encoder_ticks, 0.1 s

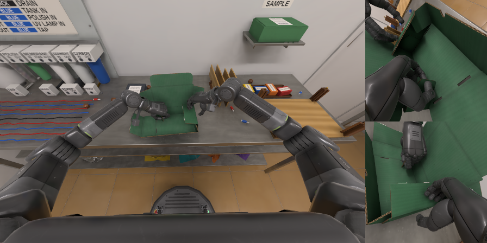R joints 56 36 -56 100 65 -62 -3, 504 -77 96, 5 6 -100, 59 81 8, 47, tips 16 20 124, 19 84 125, 4 81 125, -13 84 121, -27 83 111. L joints 51 35 -56 88 77 -59 -56, 518 109 25, 27 0 -96, -5 100 -1, 0, tips 24 -40 104, 19 -56 107, 7 -46 61, -10 -43 56, -22 -42 51. Torso joints 293. Base. Head -1 51. Camera 83 -1 575, 60 -1 -80, -2 -100 0
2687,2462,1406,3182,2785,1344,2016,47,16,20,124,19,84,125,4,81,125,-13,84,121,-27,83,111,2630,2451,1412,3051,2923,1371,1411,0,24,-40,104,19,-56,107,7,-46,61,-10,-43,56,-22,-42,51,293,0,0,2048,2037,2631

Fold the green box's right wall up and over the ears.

2648,2482,1429,3150,2905,1414,1826,53,15,12,124,21,81,126,4,82,126,-13,82,121,-28,85,110,2618,2445,1403,3035,2920,1378,1398,0,21,-60,93,23,-38,94,7,-45,63,-10,-43,56,-22,-42,51,292,0,0,2048,2037,2631
